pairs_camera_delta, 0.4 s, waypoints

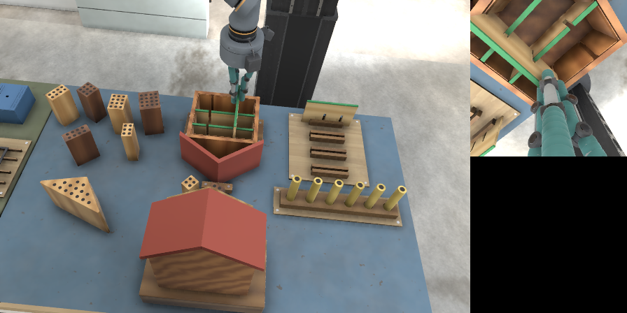R 5 -162 1014, -6 58 81, -100 -10 0, 10. Base. Camera 1666, 6 -58 -81

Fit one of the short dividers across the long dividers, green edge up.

position x=-3 y=+25 z=+35 rotation rx=-0.3 ry=+0.1 rz=+0.0 grip=-10 | base forward=+0 left=-1 turn_left=+0.0
